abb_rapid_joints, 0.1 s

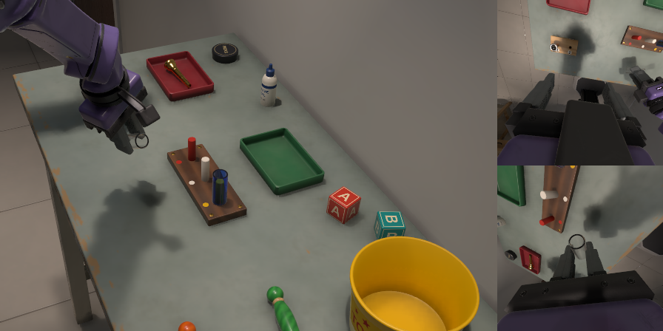R joints 130 -5 34 92 -34 -31 -57, 540 28 110, 27 21 -94, -79 -50 -34, 24. L joints 152 5 5 85 15 -80 28, 552 247 288, 0 0 -100, 0 -100 0, 94. Torso joints 741. Camera 311 -795 762, 37 67 -64, 90 -44 5
T_ROB_R: MoveAbsJ [129.5,-5.1,33.9,92.3,-33.6,-30.9,-57.2], vmax, fine, tool0;
T_ROB_R: g_MoveTo 23.9;
T_ROB_L: MoveAbsJ [151.8,5.1,5.0,84.8,15.2,-79.8,27.6], vmax, fine, tool0;
T_ROB_L: g_MoveTo 94.0;
Set_torso [741.3];

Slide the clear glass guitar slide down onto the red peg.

T_ROB_R: MoveAbsJ [133.1,-11.9,31.9,89.8,-38.7,-32.3,-58.8], vmax, fine, tool0;
T_ROB_R: g_MoveTo 16.0;
T_ROB_L: MoveAbsJ [151.9,5.2,5.0,84.9,15.2,-79.8,27.6], vmax, fine, tool0;
